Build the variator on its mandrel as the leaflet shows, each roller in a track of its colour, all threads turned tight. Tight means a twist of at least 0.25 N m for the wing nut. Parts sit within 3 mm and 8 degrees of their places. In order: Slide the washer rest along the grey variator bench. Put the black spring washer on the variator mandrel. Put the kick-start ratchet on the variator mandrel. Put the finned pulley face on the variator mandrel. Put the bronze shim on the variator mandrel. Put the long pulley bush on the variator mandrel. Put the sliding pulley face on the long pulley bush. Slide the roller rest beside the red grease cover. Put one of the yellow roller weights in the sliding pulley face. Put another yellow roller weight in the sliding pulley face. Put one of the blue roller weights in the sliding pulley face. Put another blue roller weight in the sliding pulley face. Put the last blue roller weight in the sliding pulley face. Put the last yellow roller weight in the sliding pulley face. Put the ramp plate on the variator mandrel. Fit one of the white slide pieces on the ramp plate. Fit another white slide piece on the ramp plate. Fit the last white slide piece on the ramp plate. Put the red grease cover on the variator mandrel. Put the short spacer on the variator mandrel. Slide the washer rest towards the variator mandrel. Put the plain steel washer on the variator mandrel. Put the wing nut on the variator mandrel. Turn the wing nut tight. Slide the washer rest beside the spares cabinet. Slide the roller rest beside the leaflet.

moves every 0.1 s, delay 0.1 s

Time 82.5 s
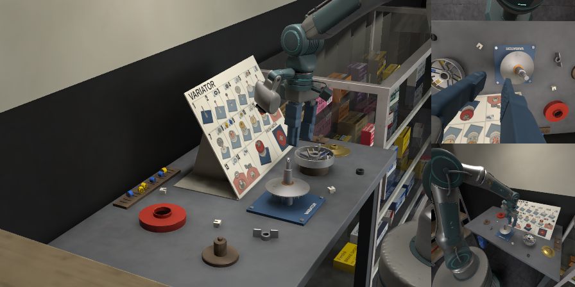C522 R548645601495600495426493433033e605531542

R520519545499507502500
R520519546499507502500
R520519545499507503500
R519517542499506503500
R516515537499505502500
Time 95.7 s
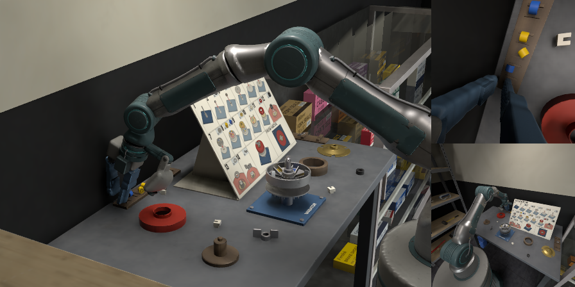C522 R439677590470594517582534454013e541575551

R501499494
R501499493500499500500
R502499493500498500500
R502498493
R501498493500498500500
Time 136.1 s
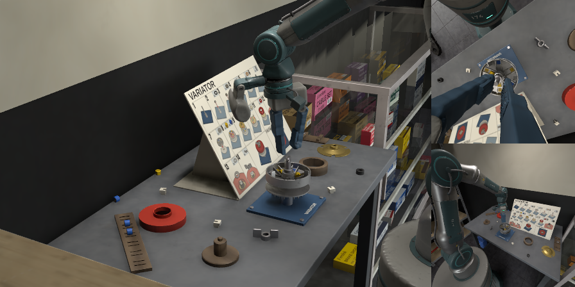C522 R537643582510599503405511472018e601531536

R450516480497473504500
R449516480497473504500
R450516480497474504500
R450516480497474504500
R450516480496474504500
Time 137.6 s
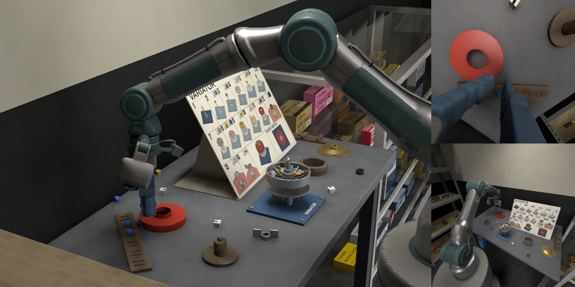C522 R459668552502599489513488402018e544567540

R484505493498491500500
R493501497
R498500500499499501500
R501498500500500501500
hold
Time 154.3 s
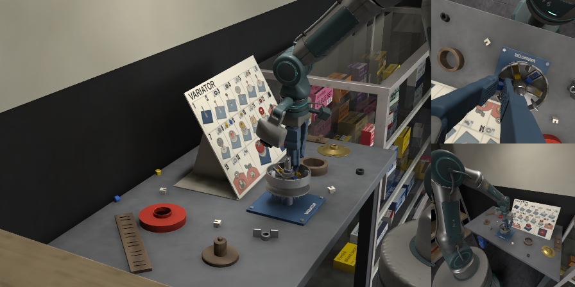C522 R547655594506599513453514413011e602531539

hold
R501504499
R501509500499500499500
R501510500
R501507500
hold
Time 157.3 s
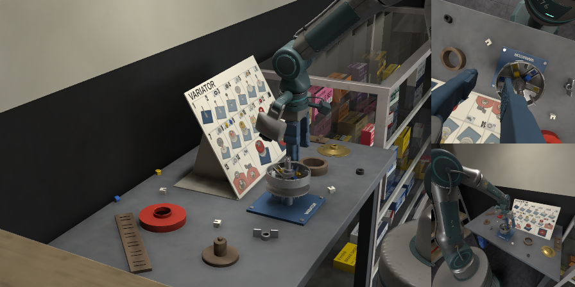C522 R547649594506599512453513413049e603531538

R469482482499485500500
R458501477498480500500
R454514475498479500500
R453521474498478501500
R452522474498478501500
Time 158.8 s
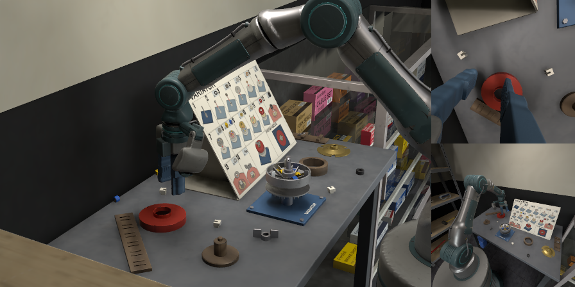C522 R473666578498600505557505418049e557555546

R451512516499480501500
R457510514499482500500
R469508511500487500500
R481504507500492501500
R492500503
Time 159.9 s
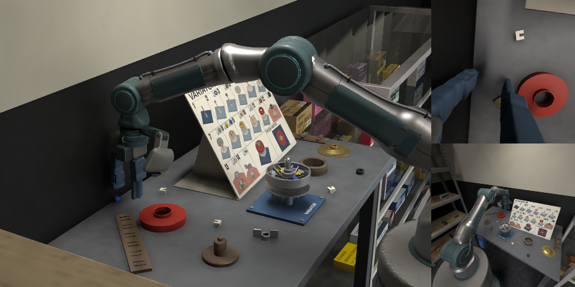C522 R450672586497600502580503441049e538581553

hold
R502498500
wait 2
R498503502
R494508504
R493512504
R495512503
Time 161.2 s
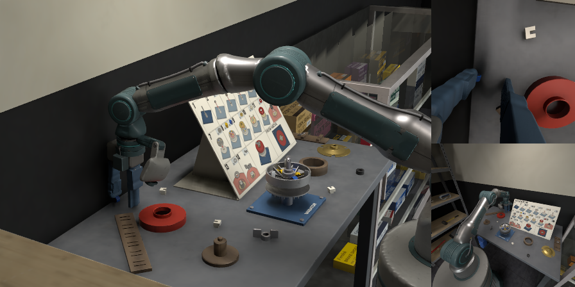C522 R448678587497600502580504441050e536586554

R510500493
R510500493
R509500494
R507497495
R505493497
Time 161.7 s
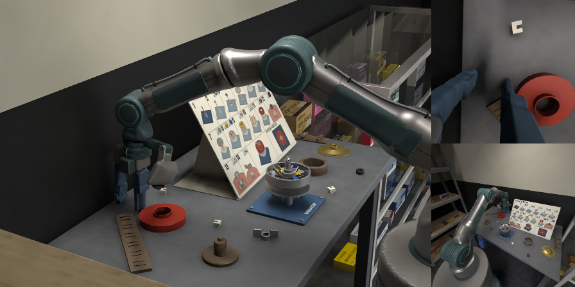C522 R452679583497600502580504441049e538580553

R503493498
hold
hold
hold
R497497503499500498506
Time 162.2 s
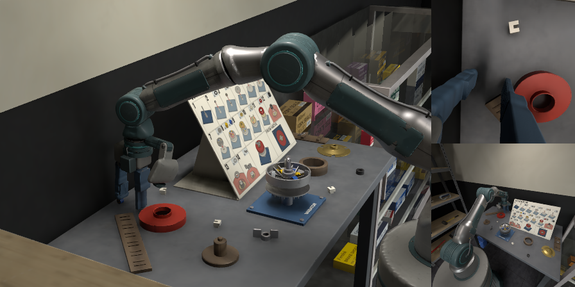C522 R452678583497600502580503441049e539579552

R494495506497500495500
R492496507496500494500
R494497506496500495500
R498497503
hold
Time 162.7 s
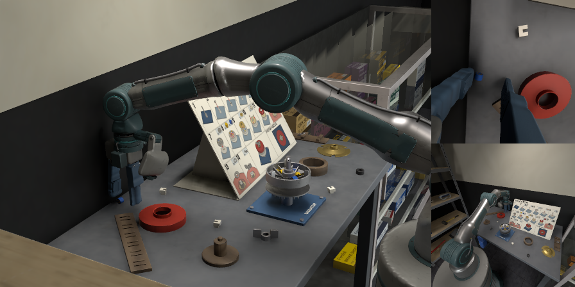C522 R449676585505600496580494441055e534590555

hold
hold
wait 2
R501503501
R501508501
R501510501
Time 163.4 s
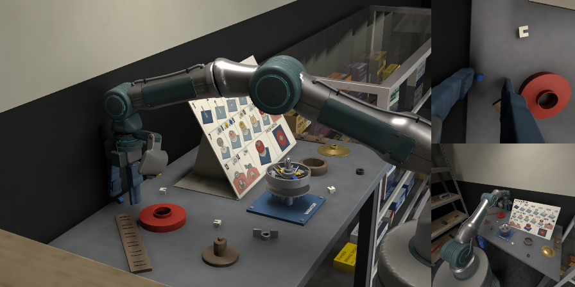C522 R449677585505600496580494441055e534592556

R502506500
R502502500
hold
hold
R502499499500499500463
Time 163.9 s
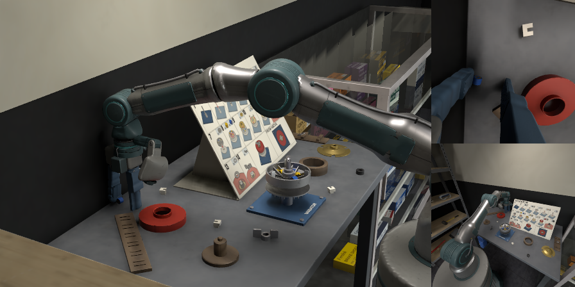C522 R449680586505600496580494441055e533593556

hold
R501498500500500500500
R501498500
hold
hold
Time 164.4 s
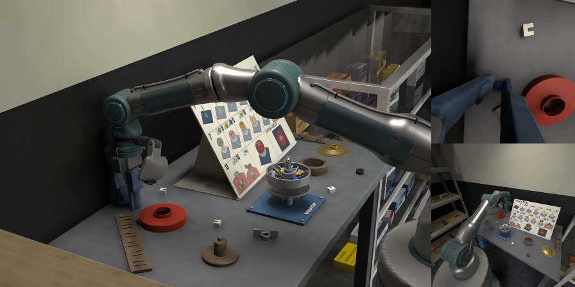C522 R449680586505600496581494441018e533594556

hold
hold
R502499500
hold
R502499500
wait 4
R502500500
hold
hold
R502500500500500500490
hold
hold
hold
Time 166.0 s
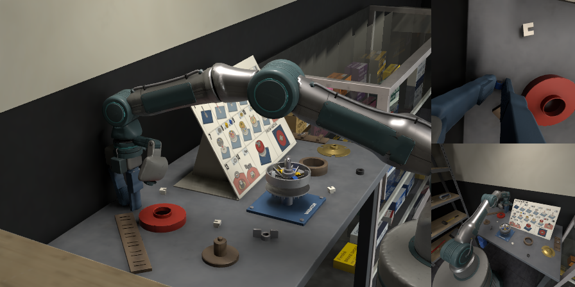C522 R449680586505600496581494441012e533594556

R504496499
R506488498500500500497
R511476493500497501497
R519467487501494502497
R529463483502491503505
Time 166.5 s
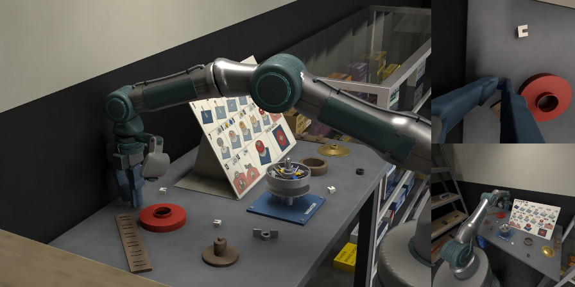C522 R450676585505600497581494442012e535588555

R537464484502490503500
R544468487501490502500
R549473491500489502500
R553475494501489502500
R555476495501489502500
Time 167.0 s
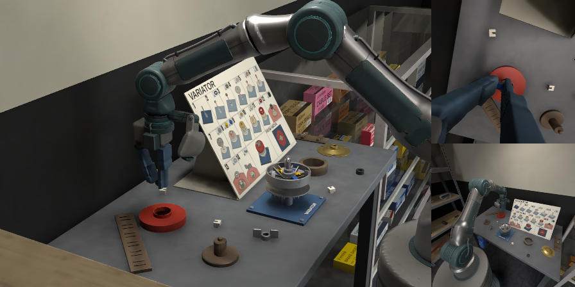C522 R469660577499600500590501457011e553559547

R556478497501489502500
R555481499500489503500
R553484502500489503500
R552487507501490502500
R550491510501491501500
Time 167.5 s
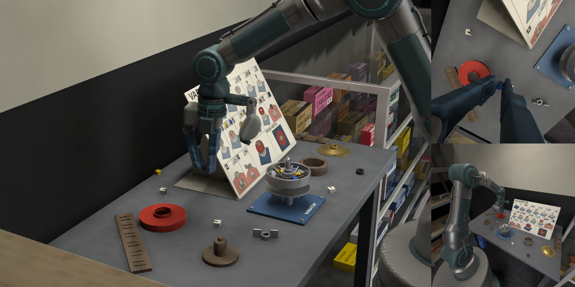C522 R500650576492600501597508478011e583537541

R548495513500491501500
R546498515500491502500
R545500516500491502500
R541504514500491502500
R535510512500493502500
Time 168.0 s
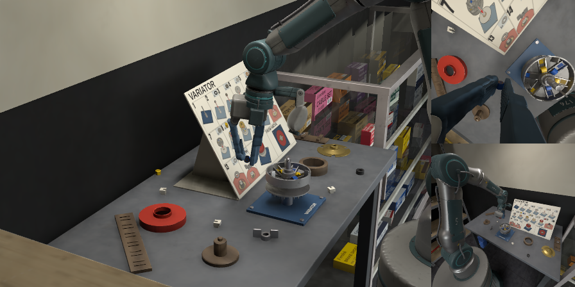C522 R522648582488599500599512493011e597532539

R527514509501494501500
R520514507501496501500
R512509504501497500500
R506503501500499500500
hold
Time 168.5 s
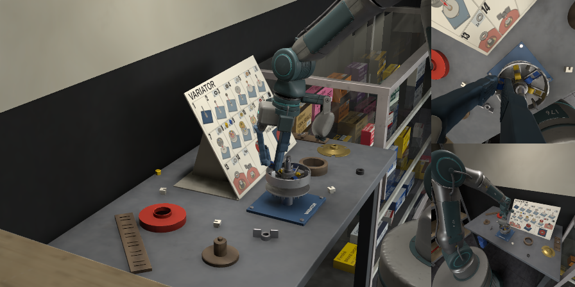C522 R534654586485599498599515503011e602531539

R501499499
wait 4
R500499499
R499499499
hold
hold
hold
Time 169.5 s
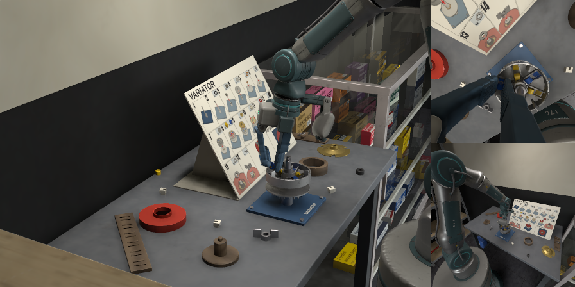C522 R534655586486599498599515503011e602532539

R501504499501500500500
R501508498501499499500
R501509498
R501507499
hold
hold
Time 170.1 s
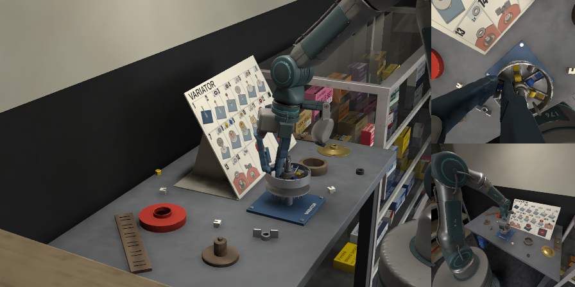C522 R534658585487599499599513504011e600532541

hold
hold
R501500500500500500510
R501500500500500500504
hold
hold
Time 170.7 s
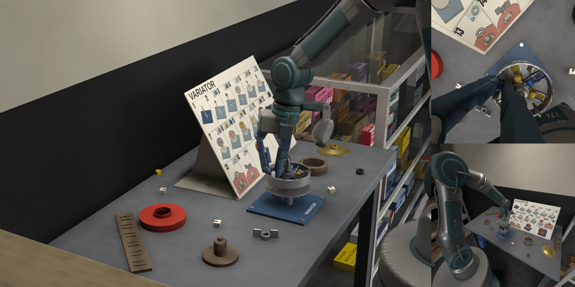C522 R534659585486599499599514504015e600532541

hold
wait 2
R501490499500500500540
R500480499500500500540
R500467499500500500540
R497463498500500499532
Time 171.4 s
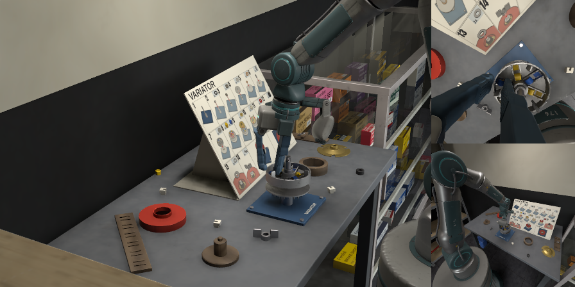C522 R534654585487599499599513504042e603531538

R481473493502502495500
R464491488503504490500
R452506488505505486500
R449513493508506485500
R449515499511507485500
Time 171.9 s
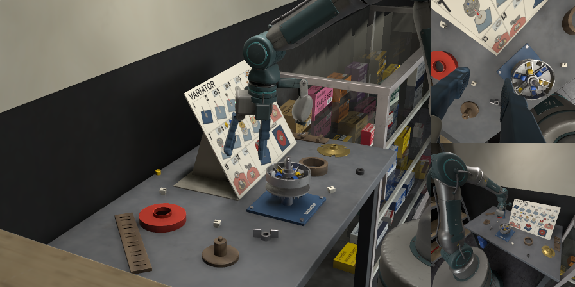C522 R522646582499600504600501500062e594533539

R450516504515509486500
R451516510519510487500
R453516516522510489500
R456516523524510492500
R461515528526509495500
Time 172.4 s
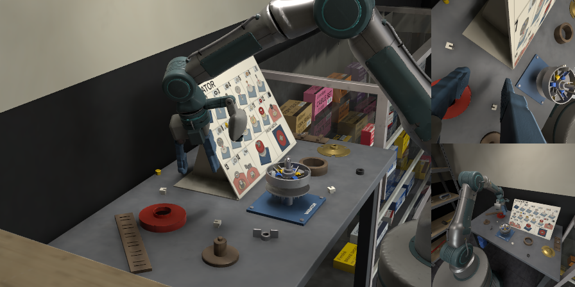C522 R493655587530590532594476477062e553558543

R466513532528508498500
R469512535528507501500
R475512540528506503500
R482511543525505504500
R491512540517503503500
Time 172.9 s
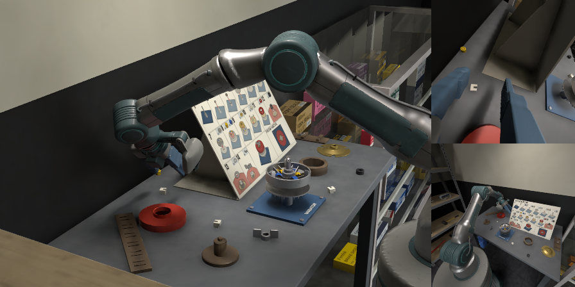C522 R477662603539568561589488456062e537578543

R499512535509501502500
R503512530
R505511526
R504510521
R504507516
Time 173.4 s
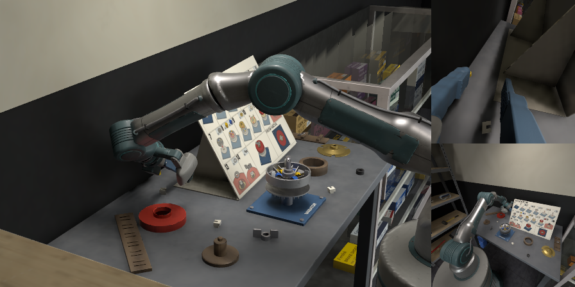C522 R475669620540559571588498452062e532590550

R503503509
hold
R501499500
hold
R501499501
R502499507
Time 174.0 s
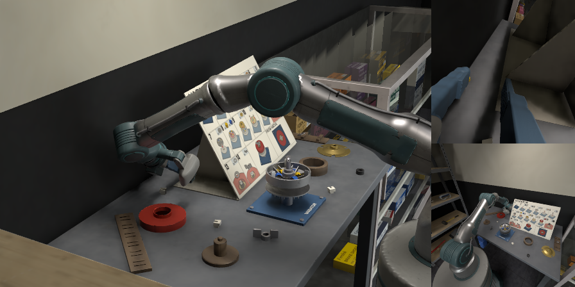C522 R476671624539559571588498453062e532592552

R502499513
R502500516
R501500514
R501499508
hold
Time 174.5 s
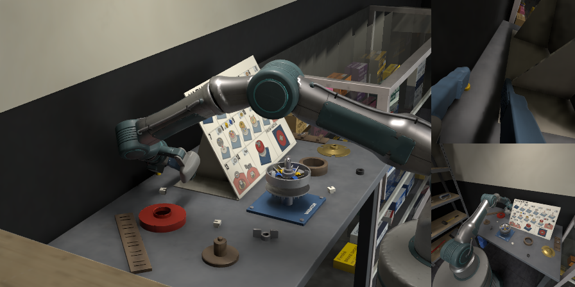C522 R476672630539559571588498453062e532594555

R502498500
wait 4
R502498500
hold
hold
R502499500
hold
R502500500
R502502501
R503504502
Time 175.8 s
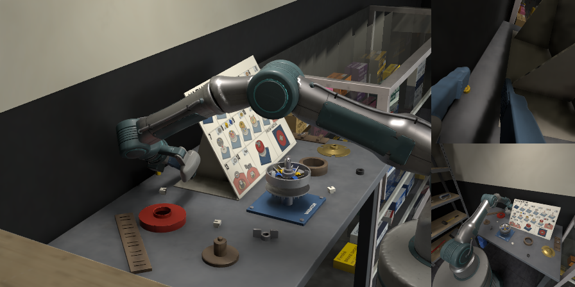C522 R476672631539559571588498453062e533594555

R502504502
R502503500
R501502500
R502501500
R502501500
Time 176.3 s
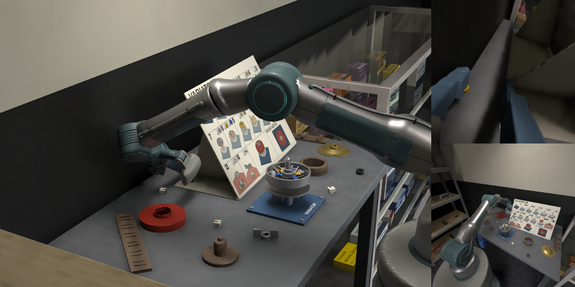C522 R477675631539559571588498453062e532595556

R502501500
R501502500
R501498500
hold
hold
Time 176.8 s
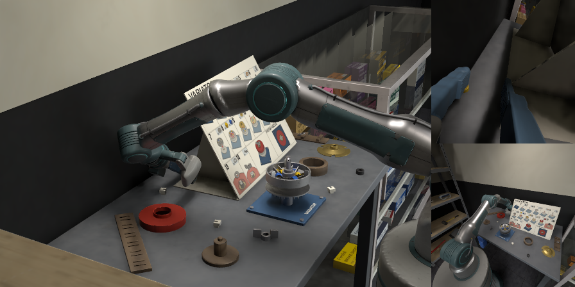C522 R477675631539559571588499453062e532595556

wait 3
R502499500
R502500499
R502500498
R503500497
R504500495
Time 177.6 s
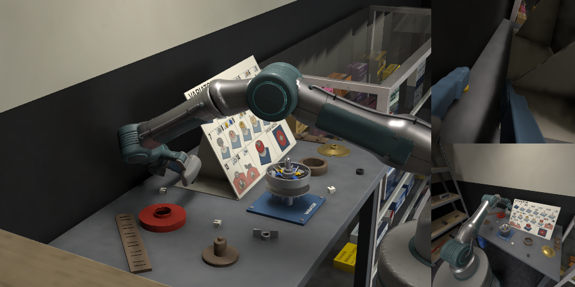C522 R477675631539559571588498453062e532595556

R504500494
R504500494
R504500494
hold
hold
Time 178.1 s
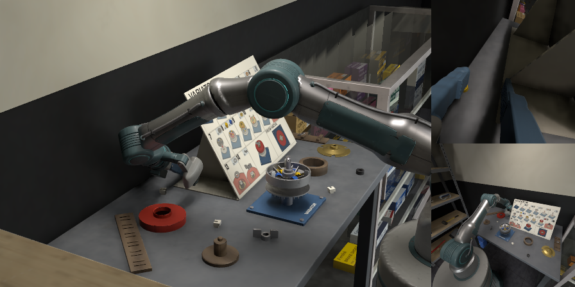C522 R478675629539559571588499453062e533593554

hold
R503499497
R505499494
R506500491
R506500490
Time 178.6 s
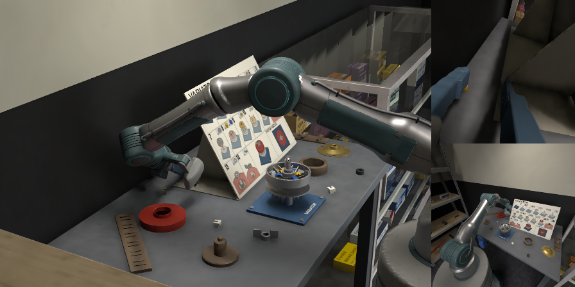C522 R479675627539559571588499453062e533592554

R506500490
R507500490
R506500491
R505499493
R504497496
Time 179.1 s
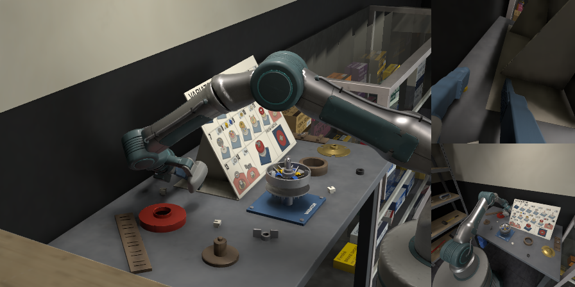C522 R481675623539559571588499453062e534588551

R503495498
R501491501
R500488502
R500491502
R501496501
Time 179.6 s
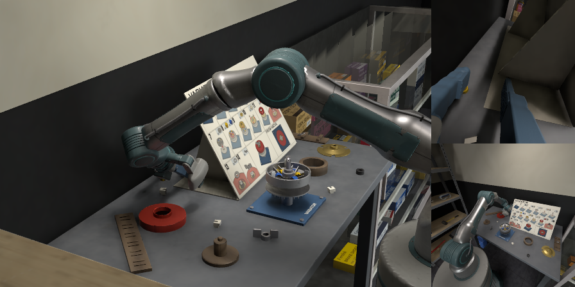C522 R481673622539559571588498453062e535586551

hold
hold
R502498500500500500460
R502498500500500500460
R501498500500500501460
R501499500500500501460
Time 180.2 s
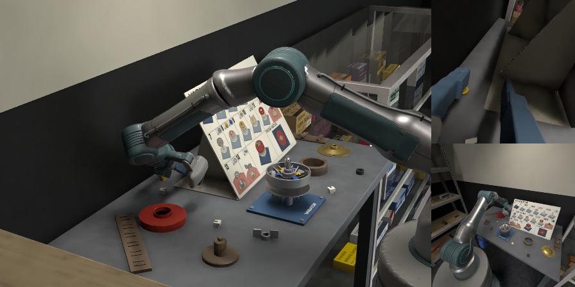C522 R481672622539559571588498453060e535586551

R501499500500500500478
hold
R501499500500499500500
R496498502500496499500
R490498505500492498500
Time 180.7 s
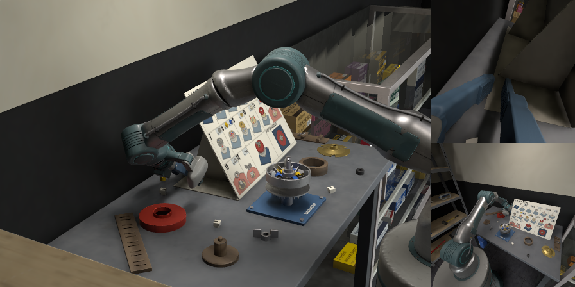C522 R481672622539559571588498453018e535586551

R483500509500487497500
R478500511500484497500
R476500511500482497500
R477499510500483497500
R483499508500486497500
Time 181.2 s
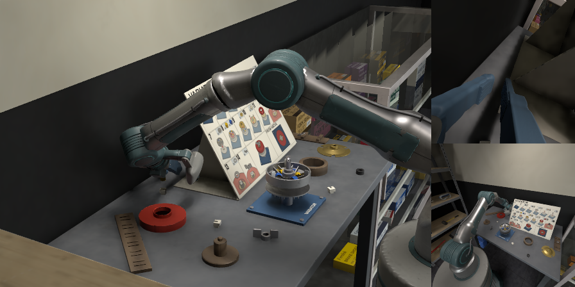C522 R471673627525557578596493474018e534587551

R488499506500490498500
R494499503
R499498501500498500500
hold
hold
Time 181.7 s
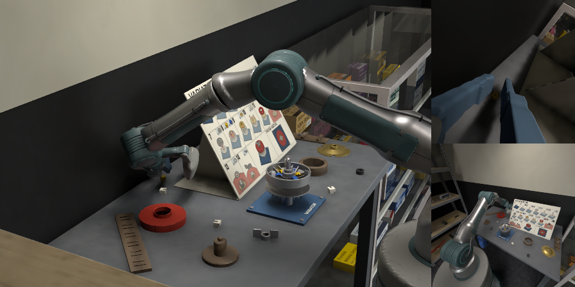C522 R465673630515557581599489489018e534587552

R503502502
R503506503500500501500
R503507502
R502506500
R502506500
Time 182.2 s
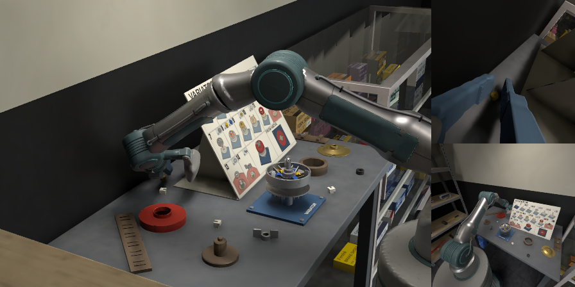C522 R466675630515557581599490489018e534588552

R502505500
R502502500
hold
hold
R501500500500500500491
hold
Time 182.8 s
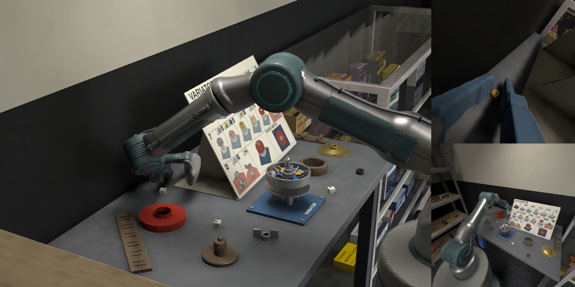C522 R466677630515557581599490489018e534589552

hold
hold
hold
hold
R501500500500500500495
hold
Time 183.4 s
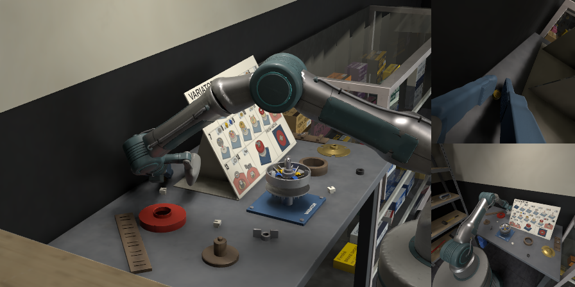C522 R466677630515557581599490489013e533589552

R501498499
R500494497
R500491496
R500490497
R501493498
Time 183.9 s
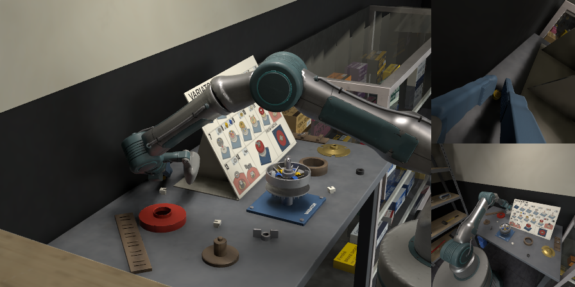C522 R466675629515557581599490489013e534589552

R501496499
hold
R501498500
hold
R500497496
R497494489
R495490480
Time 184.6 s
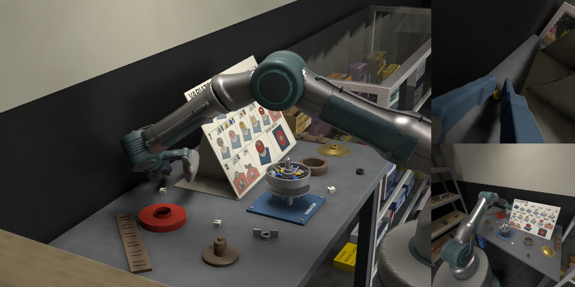C522 R465674629515557581599490489013e534588551

R493487474
R496485469499501501500
R500485464498502502500
R511488463495506506500
R523495466490512512500
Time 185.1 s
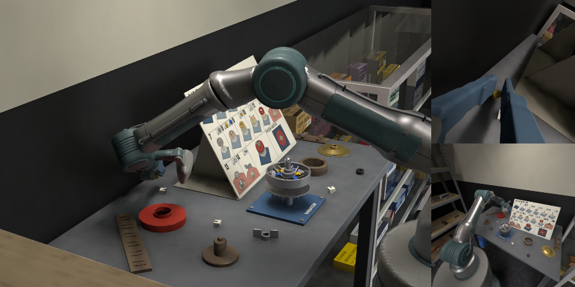C522 R462669615515558580599491488013e534584544

R531500471486517516500
R533502474484519517500
R532502475484521517500
R530502476485522517500
R527502478486523516500
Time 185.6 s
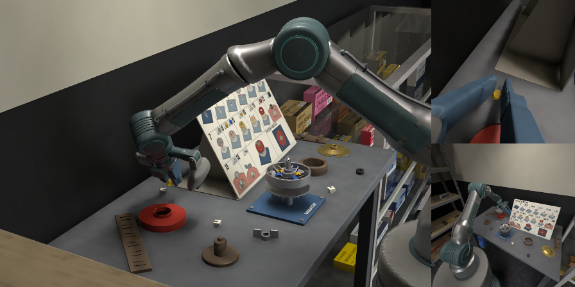C522 R476668599517577562591512461013e544567541

R526502480487523515500
R524502481487524514500
R522502482488524514500
R520501484488525514500
R518501485489525513500
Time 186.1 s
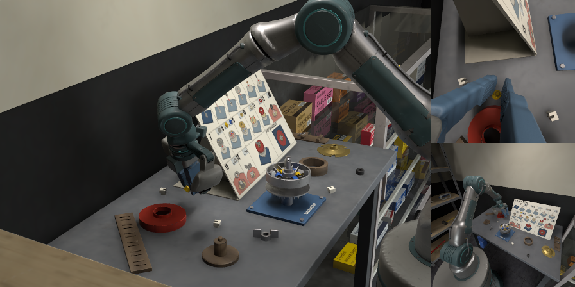C522 R489670587513593535559521422013e557554543

R516500486489525512500
R515500487490526512500
R514500489491526512500
R512500490491526511500
R510500490491526510500
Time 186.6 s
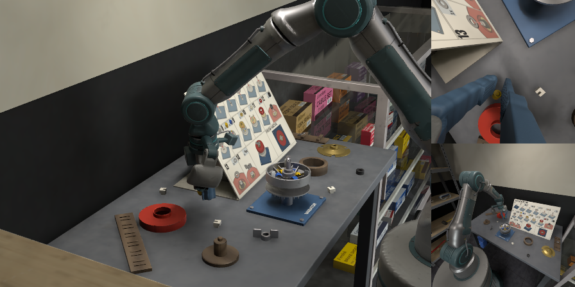C522 R495671581504599517517516403013e564549544

R509500491491526509500
R508500493491527509500
R507500494491527509500
R505499495491527509500
R504499496492527508500
